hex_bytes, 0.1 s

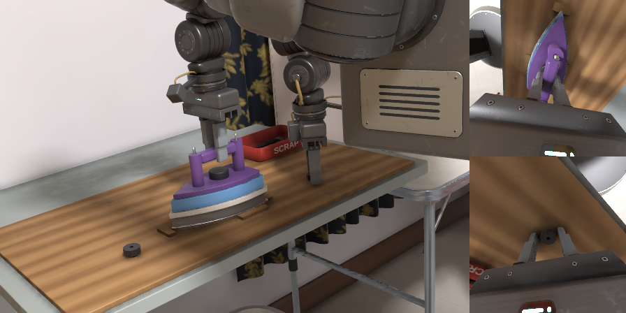R 116 433 1150, 0 100 0, 0 0 -100, 40. L -69 334 1044, 0 100 0, -65 0 76, 20. Base. Camera 1237, -3 31 95, 99 10 0

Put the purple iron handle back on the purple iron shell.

800800800800800800FFF7FF8008048008008009EB800800800
